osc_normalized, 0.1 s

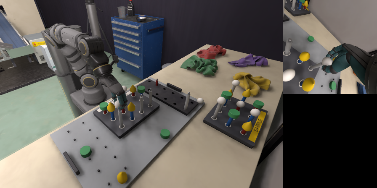R 452 -77 159, 0 0 -100, 100 -9 0, 26, tips 13 18 104, 21 57 105, 5 57 105. Base. Camera 799 -297 514, -57 55 -61, 70 71 -1

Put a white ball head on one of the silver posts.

[0.000, 0.001, -0.021, 0.000, 0.000, 0.000, 0.72, 0.000, 0.000, 0.000, 0.000, 0.000, 0.000, 0.000, 0.000, 0.000, 0.000, 0.000, 0.000]
